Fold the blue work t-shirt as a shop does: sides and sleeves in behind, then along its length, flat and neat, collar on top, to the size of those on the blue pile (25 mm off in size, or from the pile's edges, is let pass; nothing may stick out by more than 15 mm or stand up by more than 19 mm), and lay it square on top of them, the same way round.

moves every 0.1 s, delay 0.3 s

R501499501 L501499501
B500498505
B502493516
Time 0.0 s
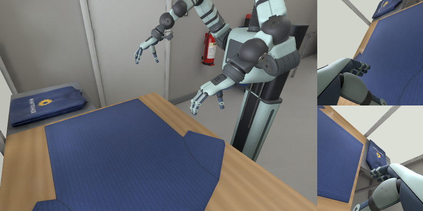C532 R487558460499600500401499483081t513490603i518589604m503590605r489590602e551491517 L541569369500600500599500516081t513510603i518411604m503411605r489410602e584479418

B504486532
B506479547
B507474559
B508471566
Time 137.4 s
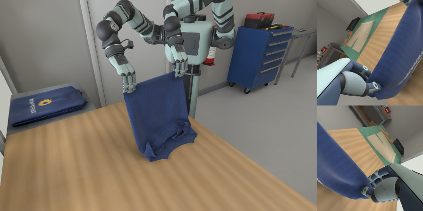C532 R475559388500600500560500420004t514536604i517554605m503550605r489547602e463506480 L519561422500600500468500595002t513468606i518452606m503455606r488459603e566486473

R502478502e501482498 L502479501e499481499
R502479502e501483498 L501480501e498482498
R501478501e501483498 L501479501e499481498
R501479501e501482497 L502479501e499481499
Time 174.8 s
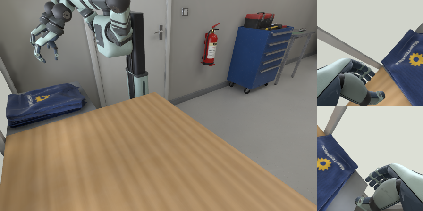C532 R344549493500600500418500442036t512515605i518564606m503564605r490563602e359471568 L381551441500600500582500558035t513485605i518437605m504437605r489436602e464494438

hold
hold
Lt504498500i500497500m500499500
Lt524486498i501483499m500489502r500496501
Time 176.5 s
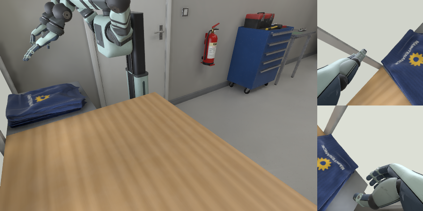C532 R344550493500600500418500442038t527521605i518574606m503569607r490566603e359471569 L381550441500600500582500558025t547413563i523379581m503371586r485379582e464494438

Rt487528480i501508492
Rt491511492i501505495m501506494r499508493
Rt494504499r500505495
R499503501500499500500t496502500r500504496 L499502501
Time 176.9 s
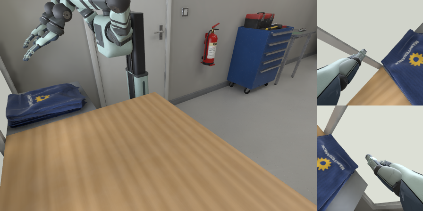C532 R344550493500600500418500442029t556580567i522617585m503625590r486613589e359471569 L381550441500600500582500558025t546413563i523380581m503371585r485379582e464494438

R498509499r500503497 L497509500500501500500
R497515496500498501500 L494515500500502501500
R496520493499497501500t501500500r500501499 L492520499500502501500
R496523492499497501500 L491523499499502501500
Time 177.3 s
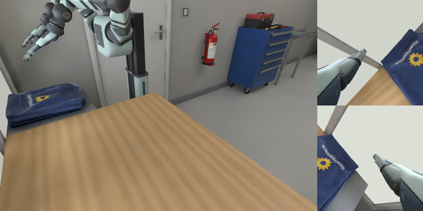C532 R344551493500600500419500442025t547587563i523621581m504629586r485620583e358472568 L381551441500600500582500558025t546413563i523380581m503371585r485379582e464494438

R495526492499497500500t499500500 L489526499499503501500e488512491
R494528492499497501500 L489528499499504501500e488515490
R494530491499496501500t497501500 L488529498499504501500
R494531490499496501500t499501500 L488531498499504501500
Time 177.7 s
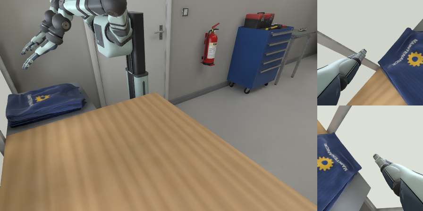C532 R342560489499600499421499438026t548587562i523621581m504629586r485621582e356475563 L377561440499600499584501555025t546413563i523380581m503371585r485379582e461497436

R494532489499496501500t498501500 L488532498499504502500
R494533490499496501500t501500500e486524482 L488532498499503502500
R494532490498496501500 L487531498499503502500
R494530490498496501500 L487530498499504501500
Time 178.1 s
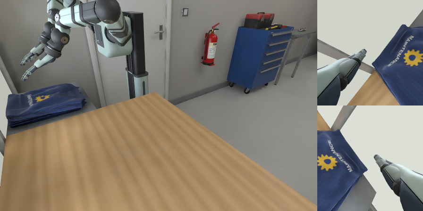C532 R339573485498600498425497434025t546588562i523621581m504629586r485621582e351482556 L372574438498600498587503549025t546413563i523380581m503371585r485379582e456503432

R494529491499496501500t499500500 L489529498499504501500
R495527491499497501500t501500500 L490527499500503501500
R496524492499497501500t501500500 L491524499500503501500
R496520494499497501500t501500500 L492520499499503501500
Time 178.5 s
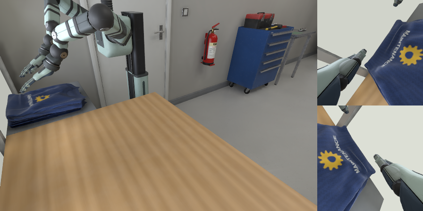C532 R336587479497600496429495430025t547587562i523621581m504629586r485621582e346492548 L366588437496600497589505545025t546413563i523380581m503371585r485379582e449509430

R497516496 L493516499499502501500
R498511497499499500500t499500500 L496511501
L499504501500501501500e500509498
Le501505499
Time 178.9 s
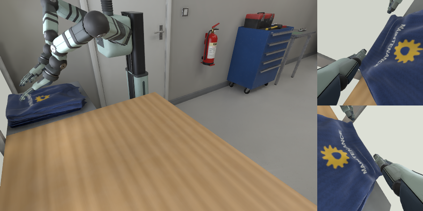C532 R334598476495600495432494427025t547587562i523621581m504629586r485621582e344500543 L362599436495600497591506541025t546413563i523380581m503371585r485379582e444514428

R501499502
hold
R498500501 L498500501
R495501498499500501500 L495501498499500501500
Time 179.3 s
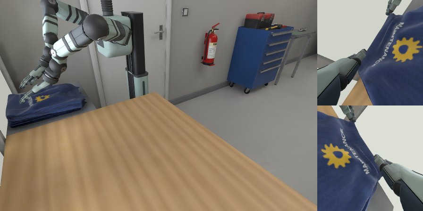C532 R333600475496600495433493426025t546587562i523621581m504629586r485621582e344503542 L361601435494600497591507540025t546413563i523380581m503371585r485379582e444517427

R493503496498500502500 L493503496499500502500
R492504496498500502500 L492504495499500502500
R491505495498500502500 L491505494499500503500
R490506494497500502500 L490506494498500503500
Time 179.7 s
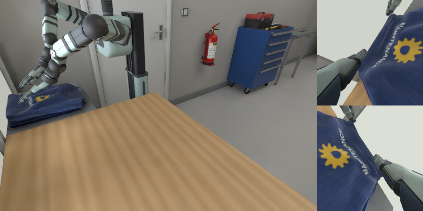C532 R332600474495600494433492427025t546587562i523621581m504629586r485621582e343503542 L359601435493600497591508540025t546413563i523380581m503371585r485379582e443517428

R490508494497500502500 L490507494498500503500
R491509495497500502500 L491509494498500503500
R491510496497500503500 L492510495498500504500
R492511496497500503500 L493511496498500504500
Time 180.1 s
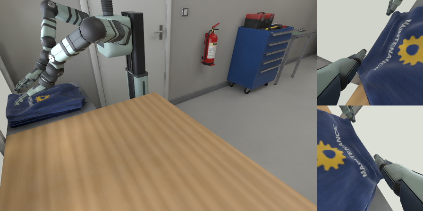C532 R327603471492599490433487427025t546587562i523621581m504629586r485621582e343507541 L355604431489599495591512539025t546413563i523380581m503371585r485379582e441519427

R494511497498500502500 L494511496499500503500
R495511498 L494511498
R496512498499500501500 L495511498
R496511499 L496511499
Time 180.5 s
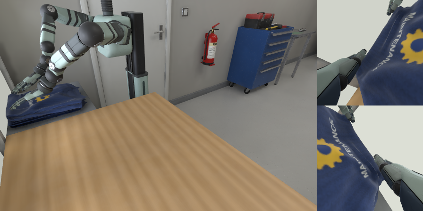C532 R323608468488598487434482427025t546587562i523621581m504629586r485621582e342512539 L351609429484598493590518539025t546413563i523380581m503371585r485379582e438523427

R498510500 L498510500
R498508500 L499508500
R499506500 L500505500
R500502501 L500502501
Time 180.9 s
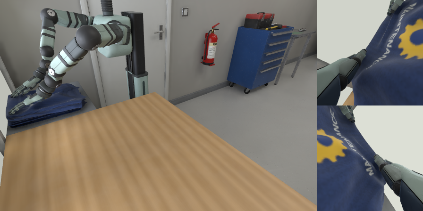C532 R321613467487598486434481428025t546587562i523621581m504629586r485621582e341517537 L349614427483598493590518539025t546413563i523380581m503371585r485379582e435526427

hold
Rm499499500
hold
hold
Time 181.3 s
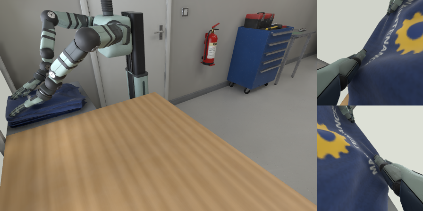C532 R321615467487598486434481428025t546587562i523621581m504630585r485622581e341519537 L348616427483598493590519539025t546413563i523380581m503371585r485379582e434528427

R500500501
hold
R501501501 L500500501
R501502502m500500501 L500502501
R500503502 L501503501
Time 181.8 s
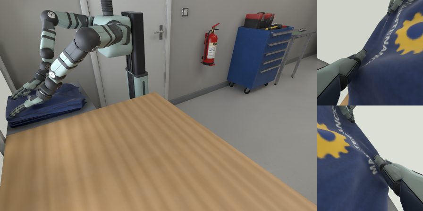C532 R321615467487598486434481428025t546587562i523621581m503629585r486622581e341519537 L348616427483598493590519539025t546413563i523380581m503371585r485378582e434528427

R500503501 L501503501
hold
Rr499500501
Rm500498501 Lm500501502
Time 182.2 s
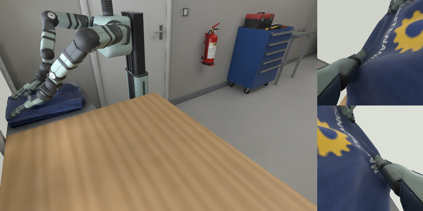C532 R321617467487598486434480428025t546587562i523621581m504630585r486622581e341520536 L348617427483598493590519539025t546413563i523379581m503371585r485378582e433528427

Rm500498502
Lr501500501
Ri500499501r500499501
hold
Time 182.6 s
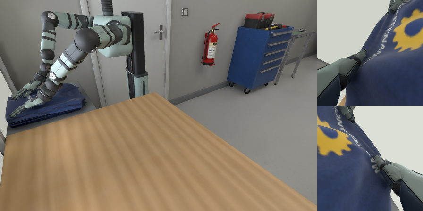C532 R321617467487598486434480428025t546587562i523621581m504629585r485622581e341520536 L349618427483598492590519539026t546413563i523379581m504370585r485378581e433529427

Rr500499500 Lr500501500
Lr500500499
Lm500502502r500501500
Rm501498502
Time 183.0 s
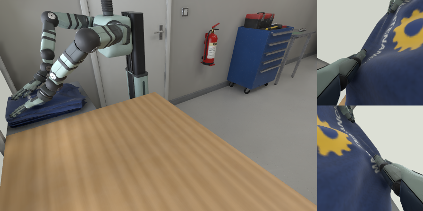C532 R321617467486598485434480428025t546587562i523620581m504629585r485622582e341520536 L349618427482598492590519539026t546413563i523379581m504370585r486378582e433529427

Ri499500500
Lm500502502r500501501
Rm500498502
Li500501501
Rr500500501 Lr499500501
hold
Ri500499500 Lm501503502
hold
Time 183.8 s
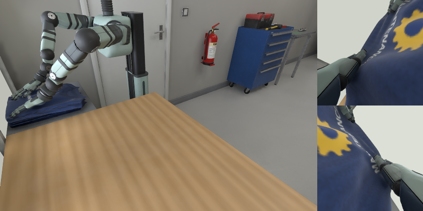C532 R321617467487598485434480428025t546587562i522621581m504629585r485622581e341520536 L348618427482598492590519539025t546413563i523379581m504371585r486379581e433529427

Rm500498503 Lr500501501
Ri501500501r500499501 Lm500503503
Ri501499501 Li499500500m500503504
Ri501500501
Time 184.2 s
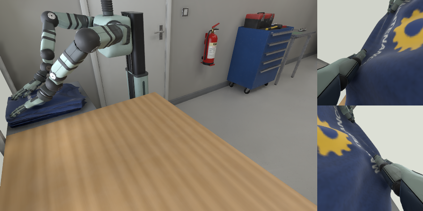C532 R321617467487598486434480428024t546587562i522620581m504629585r485622582e341520536 L348618427482598492590519539025t546413563i523380582m504372585r485378582e433529427

hold
Ri500501500 Lm500502503
Lm500501502
Rr501499501 Li501500500
R500498502500499499500 L501498501500501500500e503503499
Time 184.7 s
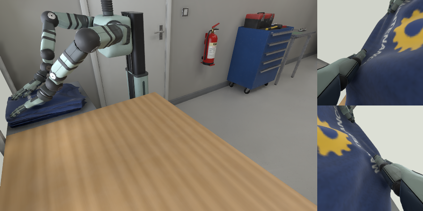C532 R321617467486598485434480428025t546587562i523621581m504629586r485622582e341520536 L348618427482598492590519539025t546413563i522380581m504372586r485379582e433529427

R499494504500498499500 L501493500500502500500
R499489505500497500500m500498501r500499500 L502489499500503500500
R499486506500496500500m499499501r499500500 L503486499500504500500r500500499
R499485506499495500500m499501499r499501499 L504485500499505501500m500499499
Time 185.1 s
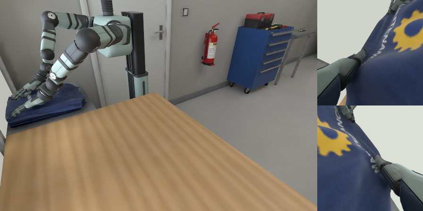C532 R321616467487598485434480427025t546587562i523621581m504629586r486621582e341520536 L349617427482598492590520539025t546413563i522380581m504372586r485379582e434529427

R500486505499495500500m500502498 L504485501499505501500m500499498r500499499
R502489505499495500500 L505488502500505500500m500499498
R504493505500496501500 L506492504500504500500
R508496505500498501500e498498503 L509495508
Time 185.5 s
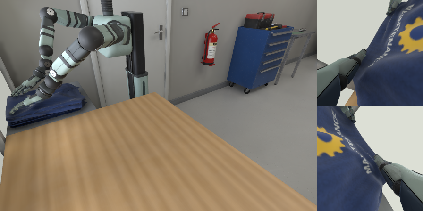C532 R320611468488598484439480424024t546587562i523621581m503628587r485621582e340515540 L350612426481598493592520533024t546413563i523380581m504372587r485379582e438526427

R514497505 L512495512
R520498506 L516496516
R524497506 L518497519
R525498507 L519498518
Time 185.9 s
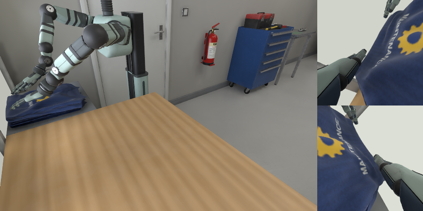C532 R322608470488598483443479420025t546587562i523621581m504629586r485622582e339511542 L352609428480598494594521528025t546413563i523380581m504371586r485378581e443525426

R524499507 L517498518
R520500507 L514499515
R515500506 L511501511
R511504505 L508505508e507508499
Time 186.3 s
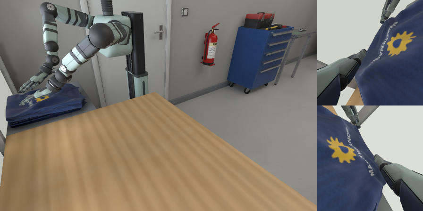C532 R332608472488598483443479420025t546587562i523621581m504629586r485622582e341509541 L360608435480598494594521528025t546413563i523380581m504371585r485378582e449524426

R509508504 L506510506e502509499
R507512503 L505514505
R506514503 L504516505
R504514503 L503515504
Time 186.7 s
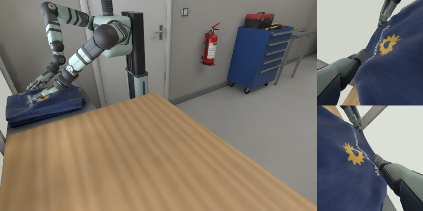C532 R339608474488598483443479421025t546587562i523621581m504629586r485622582e343509539 L365608439480598494594521528025t546413563i523380581m504371585r485378582e453526426

R503512503 L502512502
R502508502 L502508501
hold
R500496501 L501496502
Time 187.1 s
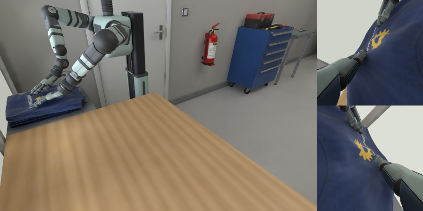C532 R341614475488598483443479420025t546587562i523621581m504629586r485622582e343514536 L367615441481598494594520528025t546413563i523380581m504371585r485378581e451529425

R500489501 L500490502
R501483502 L500483502
R501479502 L501479502
R502475503501501499500 L502475502501499499500
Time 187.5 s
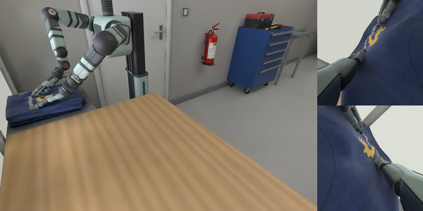C532 R342616475488598483443479420025t546587562i523621581m504629585r485622582e344515536 L367617441480598494594521528025t546413563i523380581m504371585r485378581e451530425

R502472503503503497500 L502473503502497496500
R502471505505504496500 L502471503502496494500
R502470507505505495500 L503470503503495493500e495477504
R502470509505506495500 L505469503503494493500
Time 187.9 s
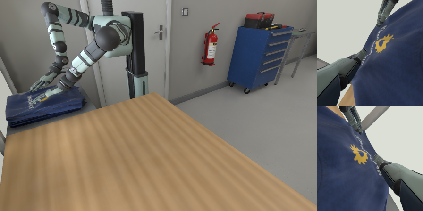C532 R342607476488598484443480421025t546587562i523621581m504629585r485622582e344508538 L367608441481598494594520529025t546413563i523380581m504371585r485378581e454526426

R503470510506506495500 L507469504503494493500
R504471512506505495500 L507470504502494493500
R503471513505505496500 L508471504502495493500
R503474514505505496500e502485515 L508473504502495494500
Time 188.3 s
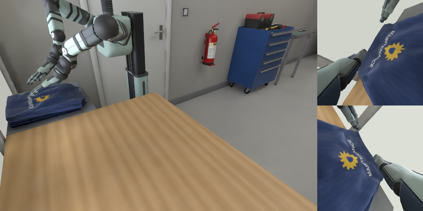C532 R343595478494599491436490424025t546587562i523621581m504629585r485622582e346497543 L369596442490600497593510536025t546413563i523380581m504371585r485378581e453516427

R504477514505504496500 L508476504502495494500
R503481512504504497500 L508480504502496495500
R502484510503503497500 L506483503502497496500
R502489507502502498500 L504489502
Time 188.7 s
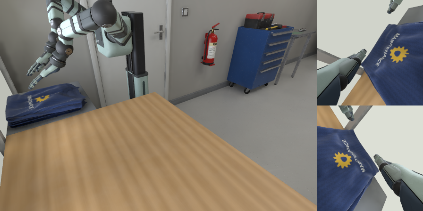C532 R345583484501600500430500429025t546587562i523621581m504629585r485622582e348488550 L373584443500600500590500544025t546413563i523380581m504371585r485378581e452505431

R501495504 L502495502500499499500
hold
hold
hold
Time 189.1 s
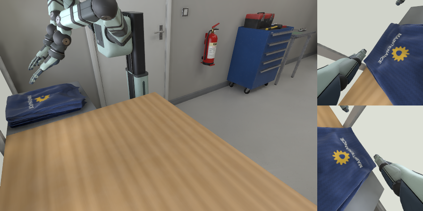C532 R346576488505600504427507432025t546587562i523621581m504629585r485622582e349484555 L376577444506600503588493548025t546413563i523380581m504371585r485378581e453500434

hold
hold
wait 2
B498500500
B490500500
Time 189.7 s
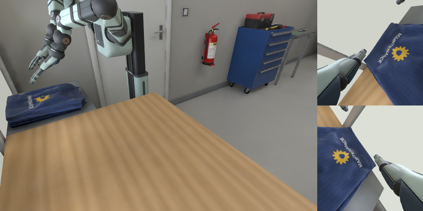C532 R346576488505600505427507433025t546587562i523621581m504629585r485622582e350484555 L376577444506600503587493548025t546413563i523380581m504371585r485378581e453499434

B475500500
B460500500
L506496506 B450500500
B449500501
B455500501
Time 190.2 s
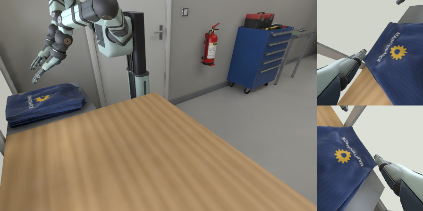C532 R349577490506600505427508433025t546587562i523621581m504629585r485622582e354484557 L378578446507600504587492548025t546413563i523380581m504371585r485378581e457499436

B467500500
B484500500
hold
hold
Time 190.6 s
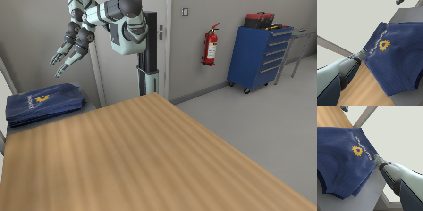C532 R369575503504600504427506432025t546587562i523621581m504629585r485622582e371484569 L399576460505600503587494548025t546413563i523380581m504371585r485378581e475499448

hold
hold
hold
hold
